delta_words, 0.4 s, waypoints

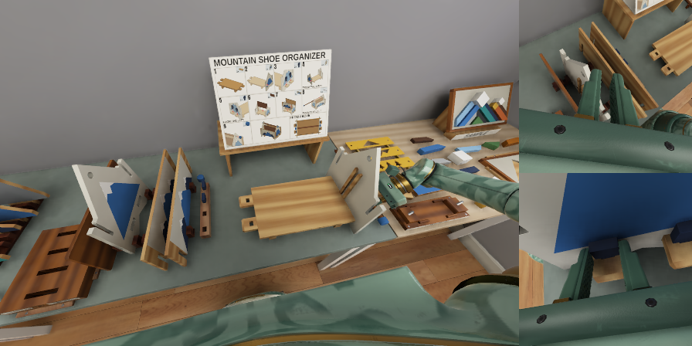R 358 551 304, -75 64 -14, -17 1 98, 31. L -467 172 187, 42 64 64, 83 0 -55, 12. Base. Camera 628, 0 78 62, 100 0 0

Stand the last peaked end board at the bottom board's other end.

R right 0 tipaway 0 open 13 L right 0 B500500500
